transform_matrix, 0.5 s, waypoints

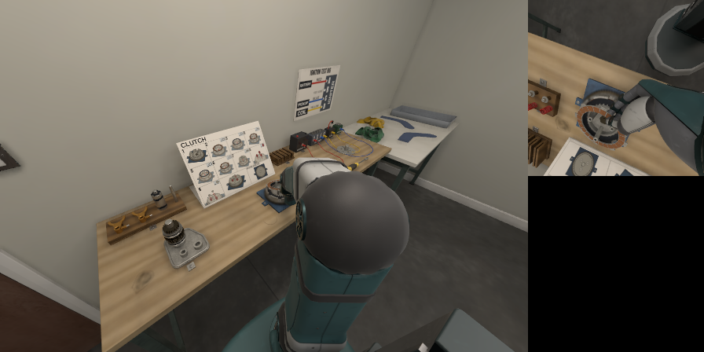R 452 -257 84, 86 -35 -37, -40 -2 -92, 0, tips 16 41 123, 23 53 125, 6 51 124. Base. Head -32 37. Camera 14 127 592, 68 -42 -60, -53 -85 0
matrix: -0.310 -0.402 0.862 0.452 -0.938 -0.016 -0.346 -0.257 0.153 -0.916 -0.372 0.084; gripper: 0.000; thumb: 0.016 0.041 0.123; index: 0.023 0.053 0.125; middle: 0.006 0.051 0.124
base: 0.000 0.000 0.000
head: -0.557 0.647

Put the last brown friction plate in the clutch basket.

matrix: -0.311 -0.401 0.862 0.452 -0.938 -0.016 -0.346 -0.256 0.153 -0.916 -0.371 0.076; thumb: 0.017 0.070 0.109; index: 0.020 0.037 0.118; middle: 0.004 0.037 0.116
